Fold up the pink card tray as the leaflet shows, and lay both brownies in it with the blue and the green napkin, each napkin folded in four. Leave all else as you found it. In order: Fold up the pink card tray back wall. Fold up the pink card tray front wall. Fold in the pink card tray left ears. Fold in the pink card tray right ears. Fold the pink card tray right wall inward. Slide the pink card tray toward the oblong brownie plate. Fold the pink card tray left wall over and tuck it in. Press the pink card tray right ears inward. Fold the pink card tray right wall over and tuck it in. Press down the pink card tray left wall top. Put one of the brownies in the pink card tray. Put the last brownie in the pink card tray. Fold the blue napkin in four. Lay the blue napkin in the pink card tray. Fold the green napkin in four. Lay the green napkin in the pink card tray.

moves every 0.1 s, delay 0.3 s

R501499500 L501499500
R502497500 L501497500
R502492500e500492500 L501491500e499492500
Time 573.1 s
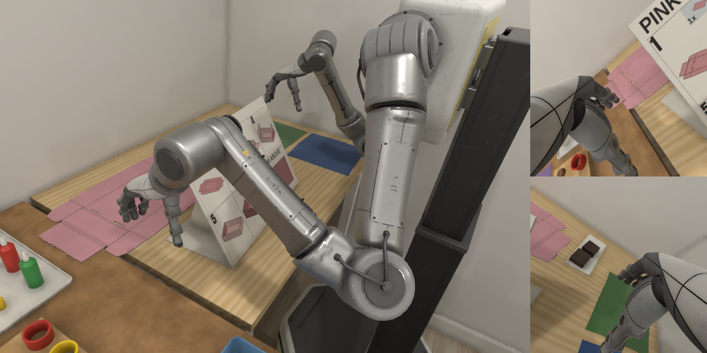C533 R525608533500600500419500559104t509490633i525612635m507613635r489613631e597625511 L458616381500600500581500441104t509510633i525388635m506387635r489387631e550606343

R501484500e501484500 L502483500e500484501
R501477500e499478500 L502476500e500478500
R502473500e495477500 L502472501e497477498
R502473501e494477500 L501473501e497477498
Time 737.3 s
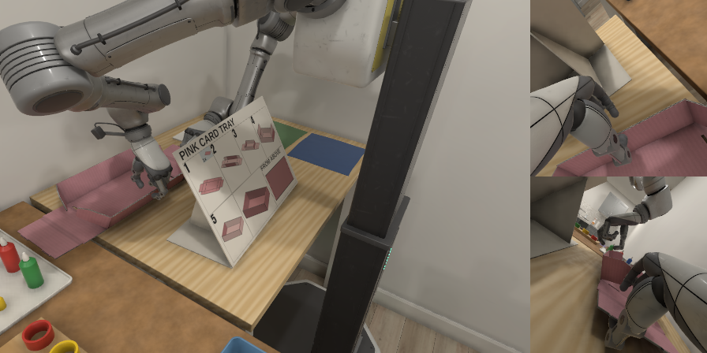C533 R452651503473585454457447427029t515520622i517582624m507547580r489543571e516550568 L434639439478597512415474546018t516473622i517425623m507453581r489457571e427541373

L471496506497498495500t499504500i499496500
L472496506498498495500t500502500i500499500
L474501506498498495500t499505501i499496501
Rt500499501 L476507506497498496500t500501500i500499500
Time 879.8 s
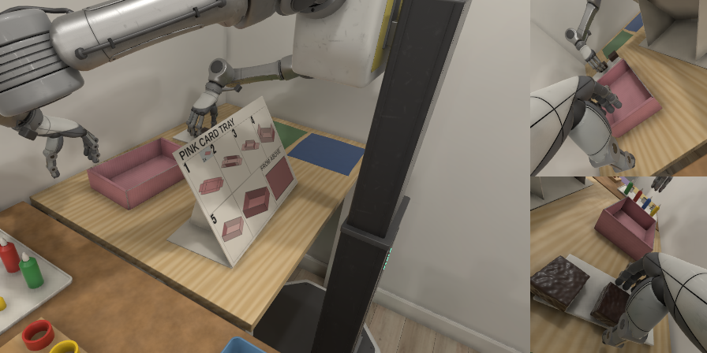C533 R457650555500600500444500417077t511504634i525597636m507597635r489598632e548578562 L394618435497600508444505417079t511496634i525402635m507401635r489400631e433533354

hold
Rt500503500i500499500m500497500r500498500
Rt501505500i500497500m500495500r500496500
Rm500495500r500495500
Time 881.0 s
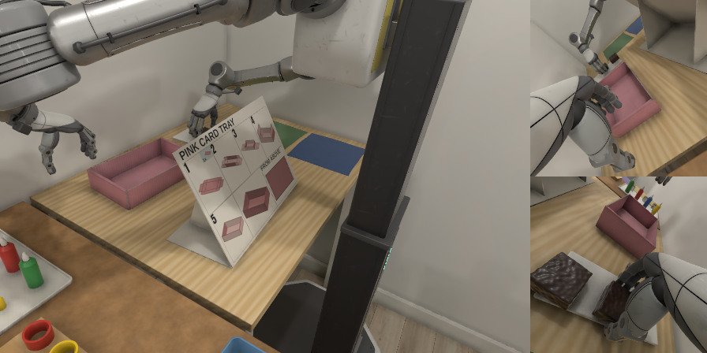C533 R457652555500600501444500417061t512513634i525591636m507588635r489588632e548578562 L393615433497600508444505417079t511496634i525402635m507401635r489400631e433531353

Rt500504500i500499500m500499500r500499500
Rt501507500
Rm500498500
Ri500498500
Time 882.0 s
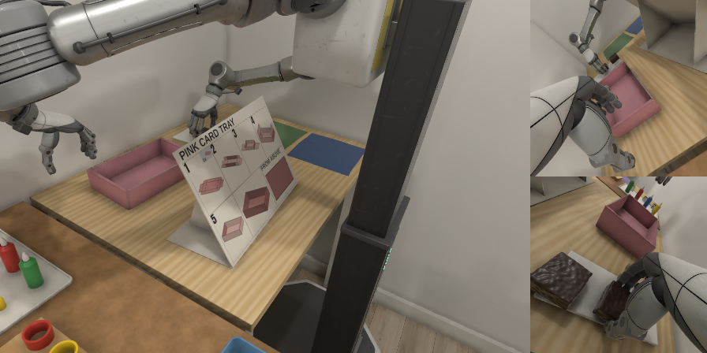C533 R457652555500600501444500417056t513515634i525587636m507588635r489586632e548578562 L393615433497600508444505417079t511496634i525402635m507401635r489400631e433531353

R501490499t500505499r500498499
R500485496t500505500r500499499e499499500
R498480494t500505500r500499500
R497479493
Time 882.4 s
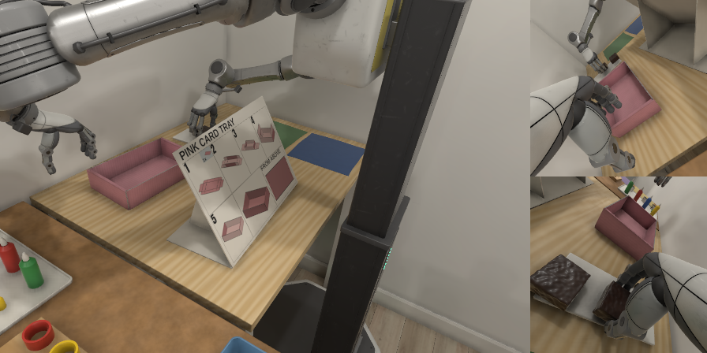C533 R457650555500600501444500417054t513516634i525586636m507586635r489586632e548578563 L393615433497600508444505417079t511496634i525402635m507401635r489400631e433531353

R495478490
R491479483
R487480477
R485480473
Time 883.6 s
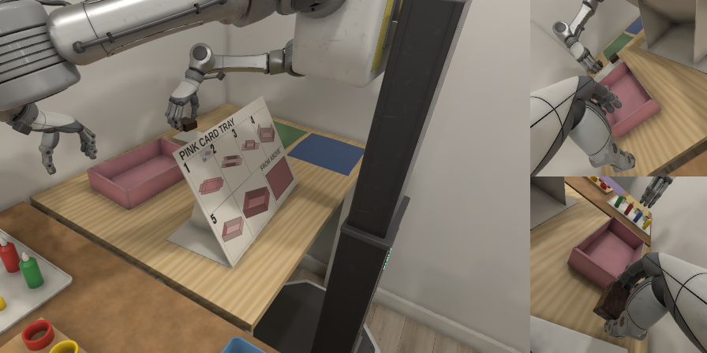C533 R442632531500600500444500417052t513517634i525586635m507586635r489585632e537576559 L393615433497600508444505417079t511496634i525402635m507401635r489400631e433531353

R481498466t499504499
R481498466t499504500
R483499470t499504500i499497500
R487504476t499504500
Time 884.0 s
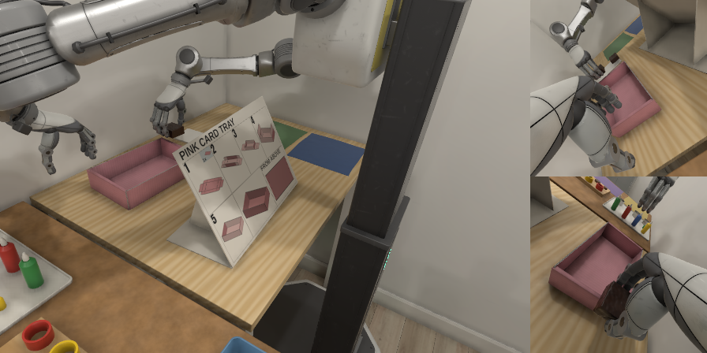C533 R433632517500600500444500417052t513517634i525585635m507586635r489585632e528576552 L393615433497600508444505417079t511496634i525402635m507401635r489400631e433531353

R491508482t499504500
R492511484t499504500i500497500
R494513487t499504499
R497519493t499504499
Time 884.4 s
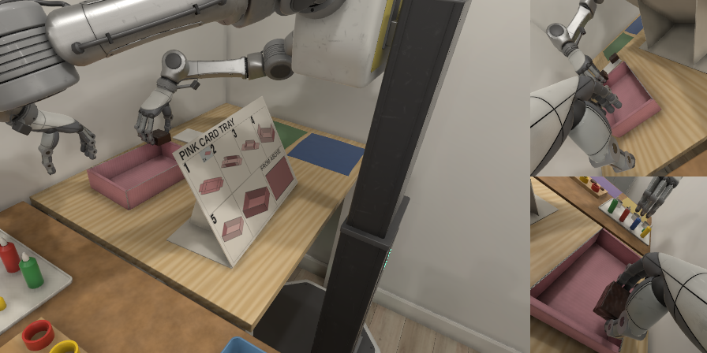C533 R426632505501600500444500417052t513517634i525585635m507586635r489585632e520575544 L393615433497600508444505417079t511496634i525402635m507401635r489400631e433531353

R500525499t498504499
R502528500t498504500m500499500
R502525501t498504500
R502516500t498504500
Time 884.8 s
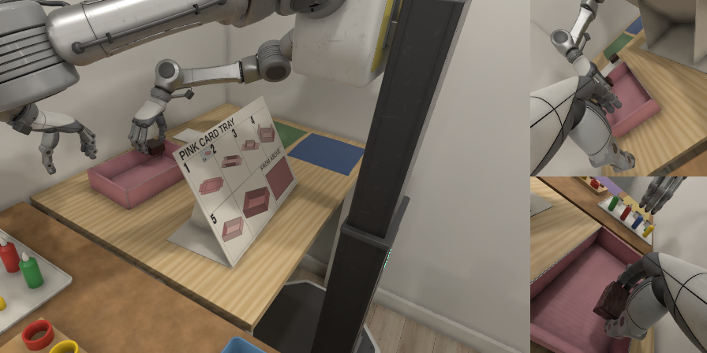C533 R422639499500600500444500417052t513517634i525585636m507586635r489585632e516575538 L393615433497600508444505417079t511496634i525402635m507401635r489400631e433531353

R502507500t498505499
R502504500t498505499
R502504500t498505499
R501504500t498504500
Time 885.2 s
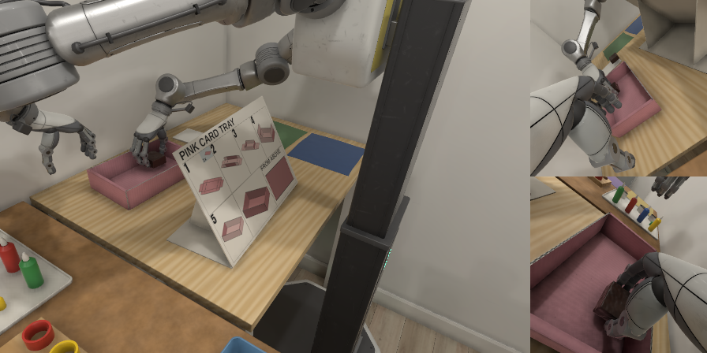C533 R422650499500600500444500417052t513517634i525585636m507585635r489585632e514576533 L393615433497600508444505417079t511496634i525402635m507401635r489400631e433531353

R501503500t498504500
Rt498504500
R502499501t498504499
Rt498504499
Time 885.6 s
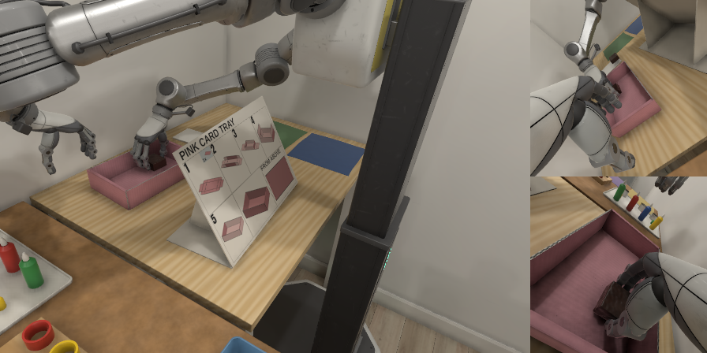C533 R422652499500600500444500417052t513517634i525585636m507585635r489585632e514576532 L393615433497600508444505417079t511496634i525402635m507401635r489400631e433531353

Rt498504499
Rt498504500
Rt498504500
R502498500t498504500
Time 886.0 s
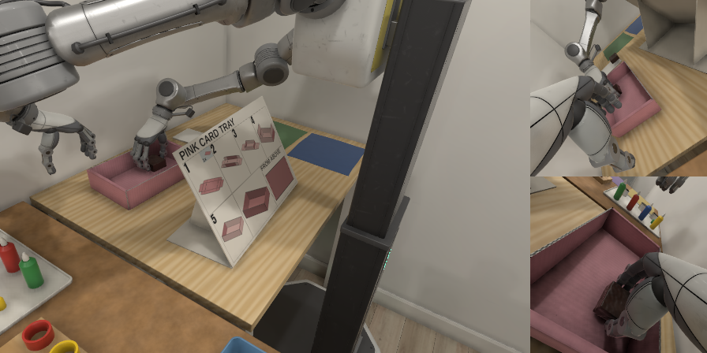C533 R422653499500600500444500417052t513517634i525585636m507585635r489585632e514576532 L393615433497600508444505417079t511496634i525402635m507401635r489400631e433531353

Rt498505499
Rt498505499
Rt498504499
Rt498504500
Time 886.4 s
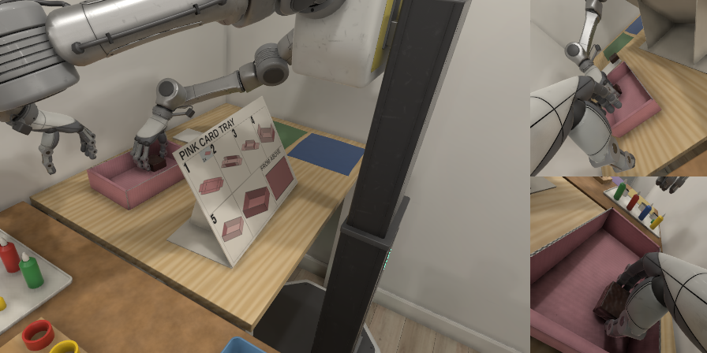C533 R422653499500600500444500417052t513517634i525585636m507585635r489585632e514576532 L393615433497600508444505417079t511496634i525402635m507401635r489400631e433531353

Rt498504500
Rt499502500i500499500
Rt500500499i500501500m500501500
Rt500499500r500501500
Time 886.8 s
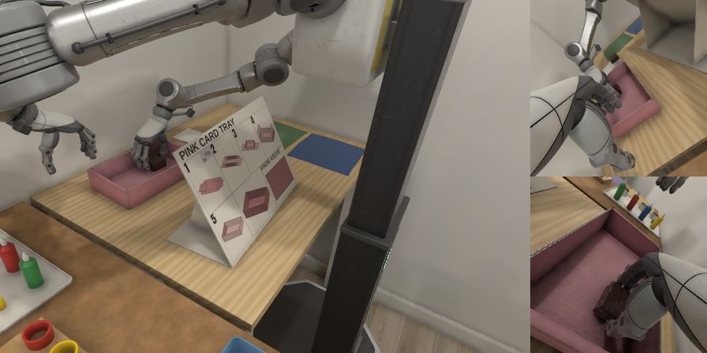C533 R422653499500600500444500417052t513517634i525585636m507585635r489585632e514576532 L393615433497600508444505417079t511496634i525402635m507401635r489400631e433531353

Rt500499500i500501500m500501500r500502500
Rt500499500i500501500m500502500r500502500
Rt500498500i500503500m500503500r500503500
Rt499494500i500506500m500506500r500506500
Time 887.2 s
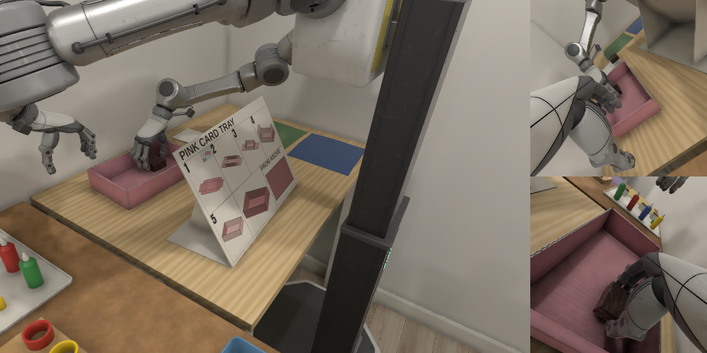C533 R422653499500600500444500417054t513516634i525586636m507586635r489585632e514576532 L393615433497600508444505417079t511496634i525402635m507401635r489400631e433531353

Rt499494500r500506500
hold
hold
hold
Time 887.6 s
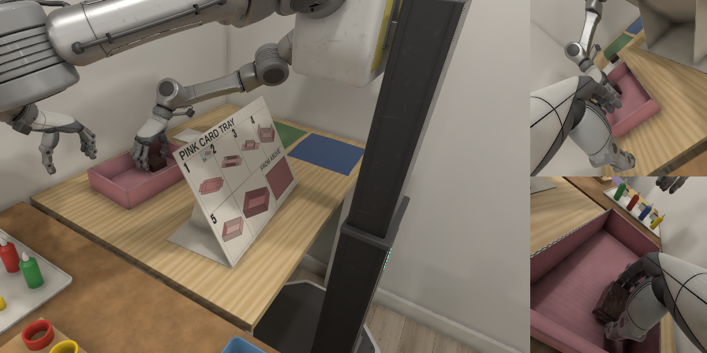C533 R422653499500600500444500417063t512512634i525591636m507591635r488590632e514576532 L393615433497600508444505417079t511496634i525402635m507401635r489400631e433531353

R502491500
R502484500
R502481500
R502479501t500499500i500501500m500501500r500501500
R505471503
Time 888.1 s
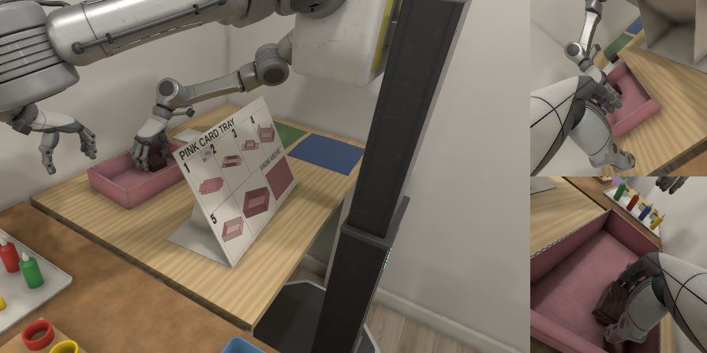C533 R422652499500600500444500417067t512509634i525593636m507593635r488593632e514576532 L393615433497600508444505417079t511496634i525402635m507401635r489400631e433531353

R509465506t500499500i500502500m500502500r500502500e508499516
R515472512t500498500i500502500m500502500r500503500
R521484517r500502500 L502498500
R524491519500500500500t499497500i500503500m500503500r500503500
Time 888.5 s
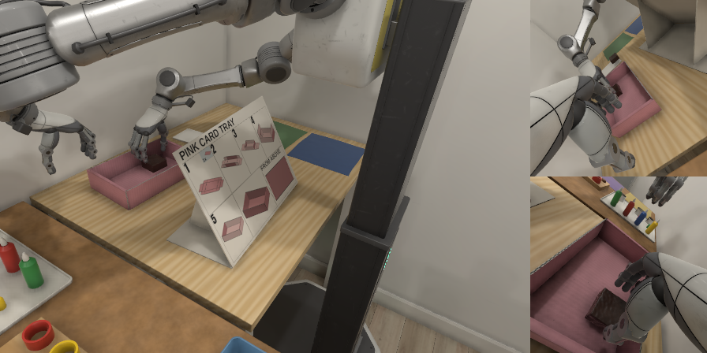C533 R423642499500600500444500417069t512508634i525593636m507593635r488594632e517576537 L393615433497600508444505417079t511496634i525402635m507401635r489400631e433531353

R525493520
R529496524
R534500528500501499500
R537501530
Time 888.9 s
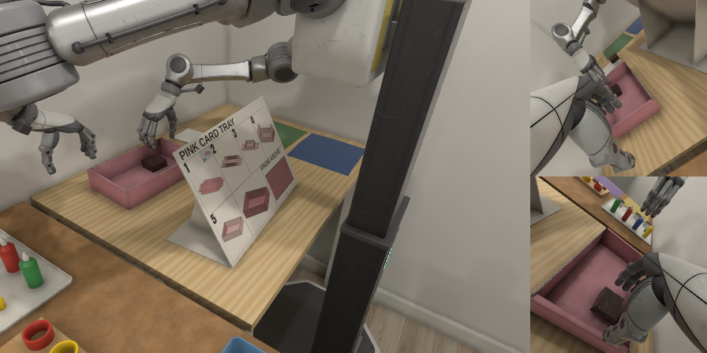C533 R430634505499600500444500417073t511506634i525596636m507596635r488596632e525578546 L393615433497600508444505417079t511496634i525402635m507401635r489400631e433531353

R538501531499501500500
R538501531499501500500
R538501531
R537501530500501499500e534500513
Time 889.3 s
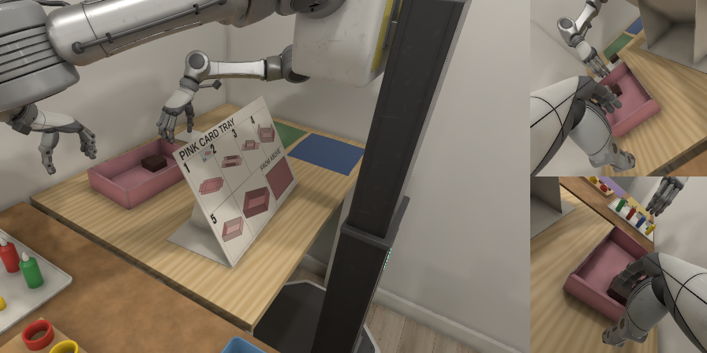C533 R443634516500600501443500418076t511505634i525597636m507597635r488598632e539580555 L393615433497600508444505417079t511496634i525402635m507401635r489400631e433531353

R537503530
R536509529
R535515529
R534518528
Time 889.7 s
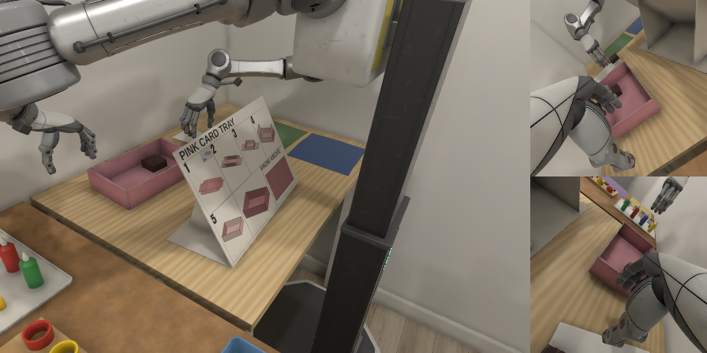C533 R457634527499600500442500418076t511505634i525597636m507597635r488598632e555580562 L393615433497600508444505417079t511496634i525402635m507401635r489400631e433531353

R532518526
R520517517
R508515506
R501514500
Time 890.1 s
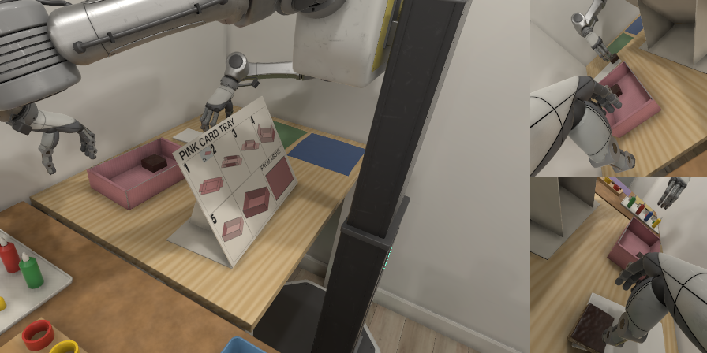C533 R473640541500600500442500419076t511505634i525597636m507597635r488598632e570580565 L393615433497600508444505417079t511496634i525402635m507401635r489400631e433531353

R500514499
R501514499
R501512500
R502507500
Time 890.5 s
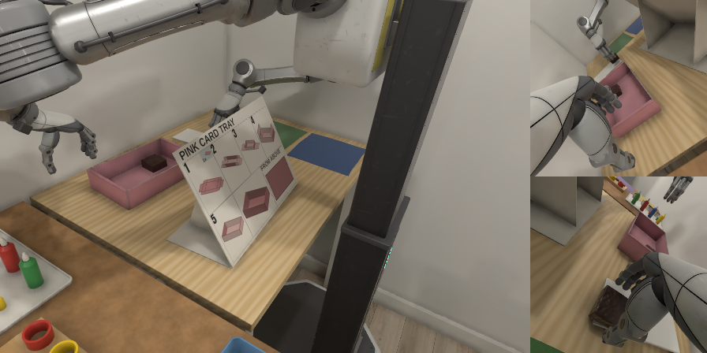C533 R478646545500600500442500419076t511505634i525597636m507597635r488598632e573580564 L394615433497600508444505417079t511496634i525402635m507401635r489400631e433531353

hold
hold
hold
hold
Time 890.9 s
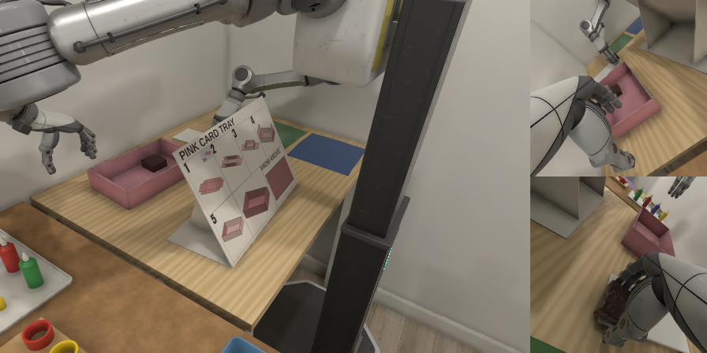C533 R478651545500600500442500419076t511505634i525597636m507597635r488598632e572582562 L393615433497600508444505417079t511496634i525402635m507401635r489400631e433531353

hold
R500500500
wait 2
R501499500
hold
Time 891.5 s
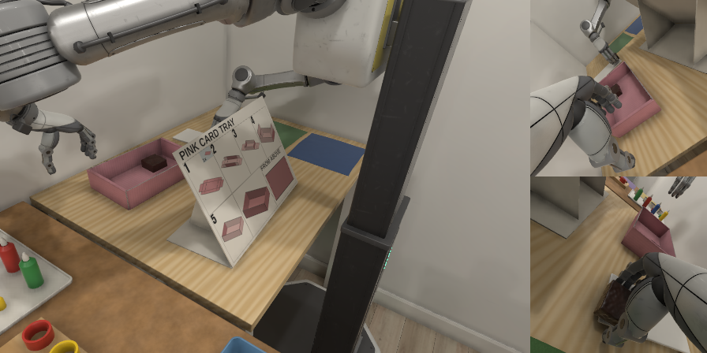C533 R478652545500600500442500419076t511505634i525597636m507597635r488598632e572582562 L393615433497600508444505417079t511496634i525402635m507401635r489400631e433531353

Rt500501500i500499500m500498500r500499500
Rt501504500i500496500m500495500r500495500
hold
Rt501504500i500496500m500495500r500495500
Rt501504500i500496500m500495500r500495500
Ri500496500m500495500r500495500
Rt501504500i500496500m500495500r500495500
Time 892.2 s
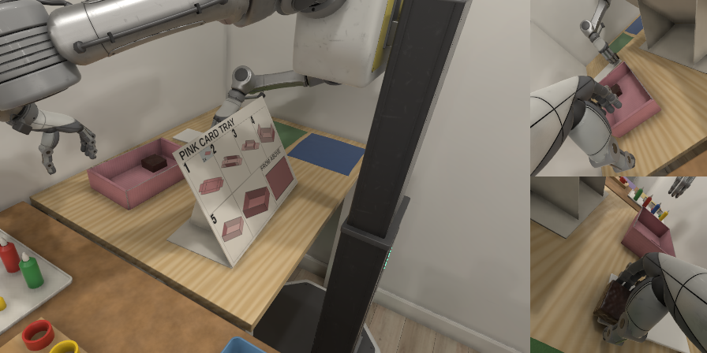C533 R478652545500600500442500419069t512508634i525594636m507593635r488593632e572582562 L393615433497600508444505417079t511496634i525402635m507401635r489400631e433531353

Rt501504500i500495500m500495500r500495500
Rt501504500i500495500m500495500r500495500
Rt500499500i500495500m499500500r500495500
Rt500501500i500499500m500499500r500499500
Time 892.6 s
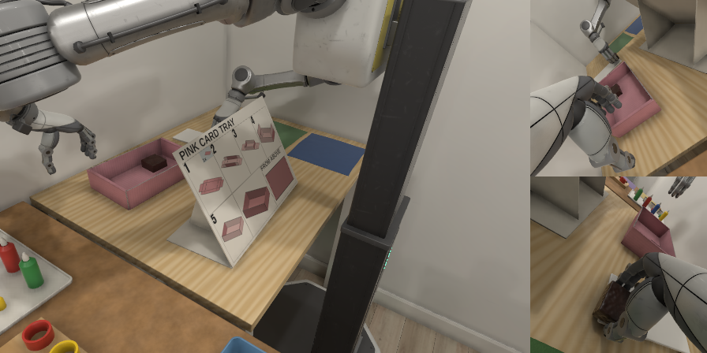C533 R478652545500600500442500419060t512512634i525589636m507588635r488588632e572582562 L393615433497600508444505417079t511496634i525402635m507401635r489400631e433531353

Rt500506500i500499500
Rm500498500r500499500
Rt500505500i500497500
Rm500497499
Rm500498499
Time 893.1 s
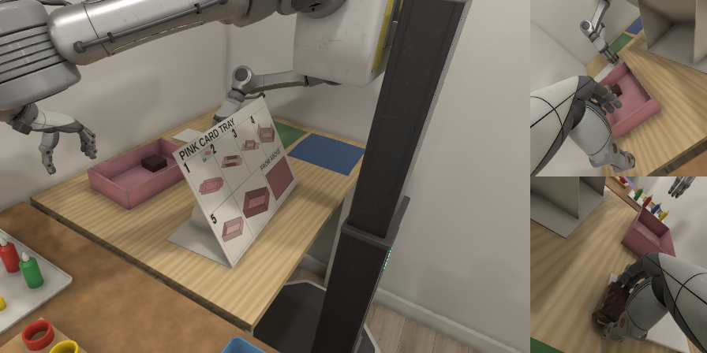C533 R478652545500600500442500419056t512513634i525585636m507585636r488585632e572582562 L393615433497600508444505417079t511496634i525402635m507401635r489400631e433531353

Rr500498499
R501499500
R501496500
R501493500
R501492500t500505499i499498499m500498500
R500491499t500505499
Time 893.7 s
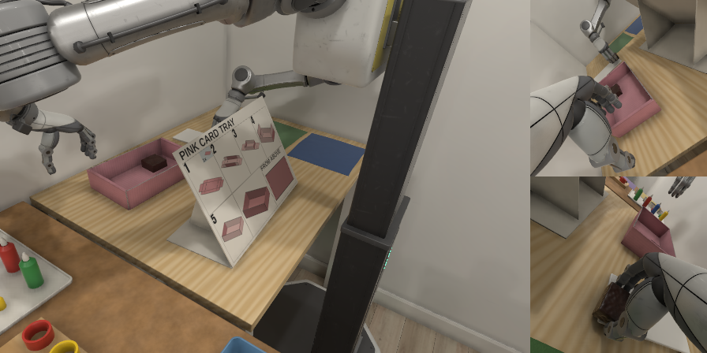C533 R478652545500600500442500419055t512513634i525584636m507584635r488583631e572582562 L393615433497600508444505417079t511496634i525402635m507401635r489400631e433531353

R497488494t500505499
R493484488t500505500i500498500
R490482484t499504500
R488481482t499504500
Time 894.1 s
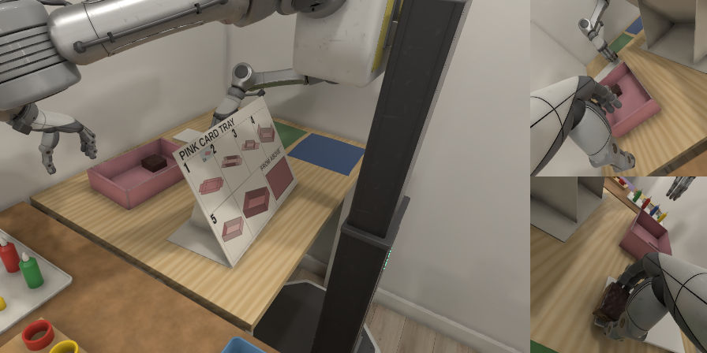C533 R478648545500600500442500419053t513514634i524584635m507583635r488583631e572581563 L393615433497600508444505417079t511496634i525402635m507401635r489400631e433531353

R485480478t499504500e484502496
R482478472t499504500
R479477469t499504500
R479478469t499504500
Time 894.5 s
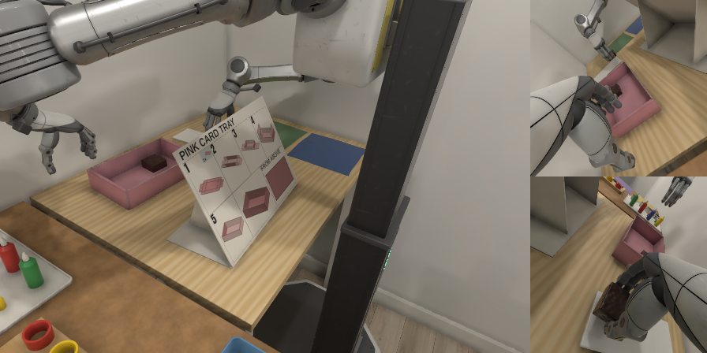C533 R473641538500600500442500419053t513514634i525584635m507583635r488583631e569580564 L393615433497600508444505417079t511496634i525402635m507401635r489400631e433531353

R478485467t499504500i500498500
R477494465t499504499
R476498464500499501500t498504499
R476498465t498504499
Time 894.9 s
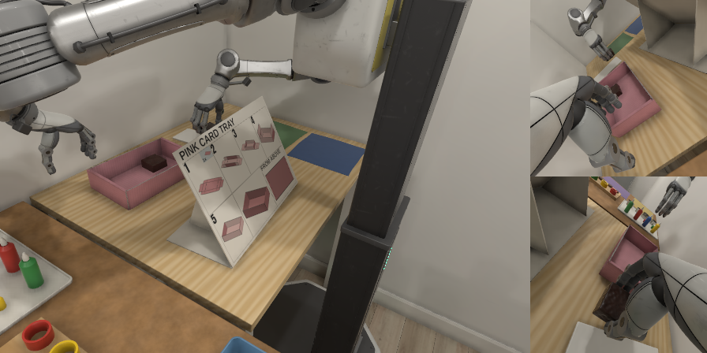C533 R464632525500600500442500419053t513515634i525584635m507583635r488583631e560581562 L393615433497600508444505417079t511496634i525402635m507401635r489400631e433531353

R477497465t498504500
R477497465499499500500t498504500
R477498464t498505500i500497500m500498500
R477499466500499501500t498505500
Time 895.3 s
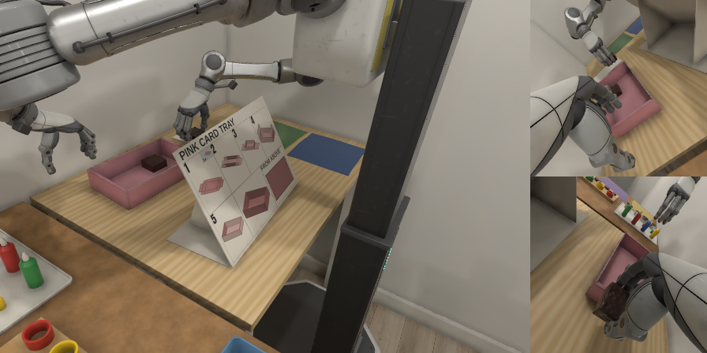C533 R453632510500600501443500418052t513515634i525583635m507583635r488583631e548582556 L393615433497600508444505417079t511496634i525402635m507401635r489400631e433531353

R482503473t498505500
R488508480t498505499
R490510484t498505499
R491511486t498505499
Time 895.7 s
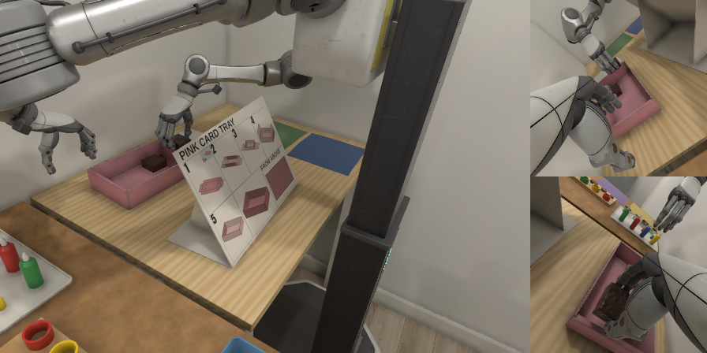C533 R442632495500600500444500417052t513515634i525583636m507583635r488583631e536582547 L393615433497600508444505417079t511496634i525402635m507401635r489400631e433531353

R495517491t498504500
R500525497t498504500
R502528500t498504500
R502527501t498505499
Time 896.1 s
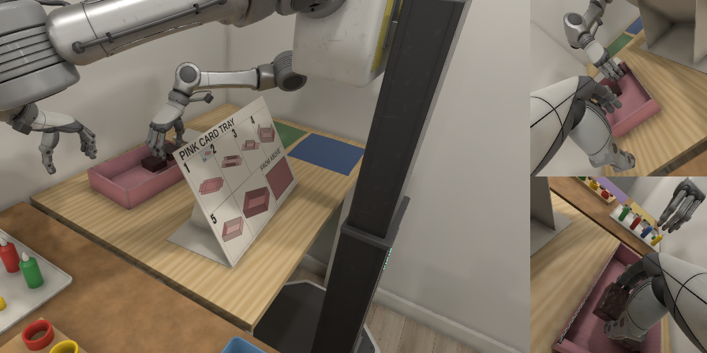C533 R438637489500600500444500417052t513515634i525583636m507583635r488583631e530583541 L393615433497600508444505417079t511496634i525402635m507401635r489400631e433531353

R501519501t498505499
R501509500t498505499
R501504500t498504500
R502504500t498504500
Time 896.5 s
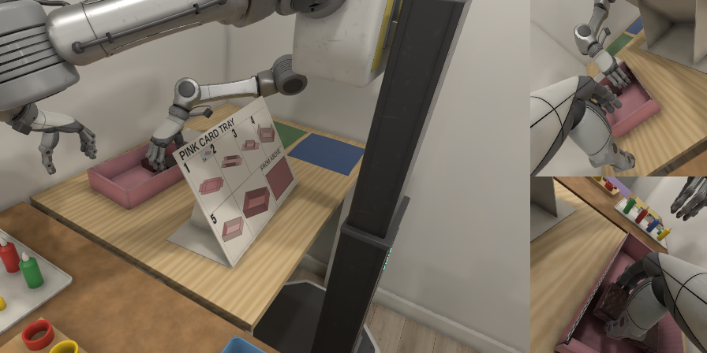C533 R438649489500600500444500417051t513515634i525583636m507583635r488583631e530585536 L393615433497600508444505417079t511496634i525402635m507401635r489400631e433531353

R502505500t498504500
R502504501t498505499
R501502501t498505499
Rt498504499
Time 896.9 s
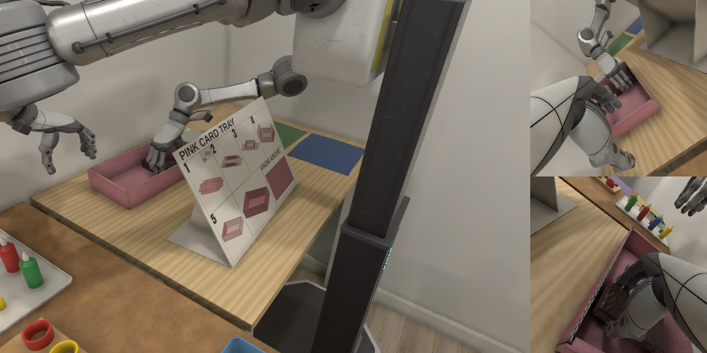C533 R437651488500600500444500417052t513515634i525583636m507583635r488583631e529585535 L393615433497600508444505417079t511496634i525402635m507401635r489400631e433531353

Rt498504500
Rt498504500
R502499500t498505500
Rt498505500
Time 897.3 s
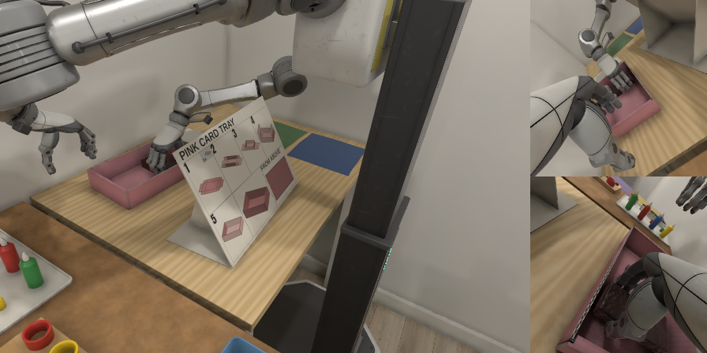C533 R437653489500600500444500417051t513515634i525583636m507583635r488583631e529585534 L393615433497600508444505417079t511496634i525402635m507401635r489400631e433531353

Rt498505500
R503499500t498504499
Rt498504499
Rt498504499
Rt498504500
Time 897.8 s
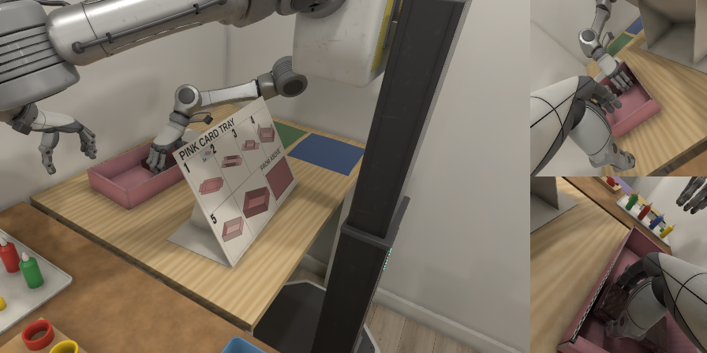C533 R438653488500600500444500417051t513515635i525583636m507583635r488583631e530585534 L393615433497600508444505417079t511496634i525402635m507401635r489400631e433531353

Rt498505500
Rt499502500i500499500m500499500
Rt500500499i500500501m500499500
Rt500499500i500501500m500501500r500501500
hold
Rt500499500i500501499m500502500r500502500
Rt500499500i500502500m500502500r500502500
Rt499495500i500505500m500505500r500506500
Rt499494500i500508500m500508500r500509500
Rt499496500
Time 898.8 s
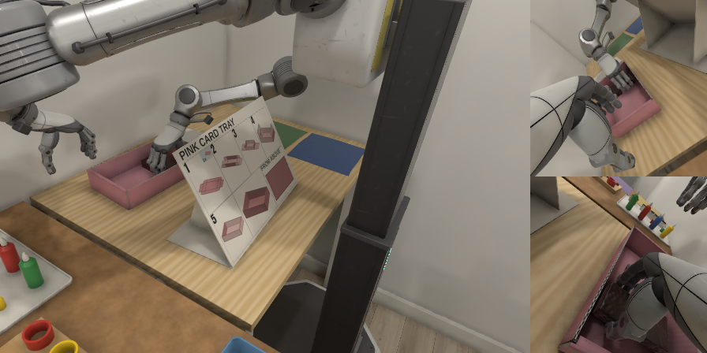C533 R438653488500600500444500417055t512513634i525584636m507584636r488584631e530586534 L393615433497600508444505417079t511496634i525402635m507401635r489400631e433531353

Rt500499500
Rt500501500
hold
hold
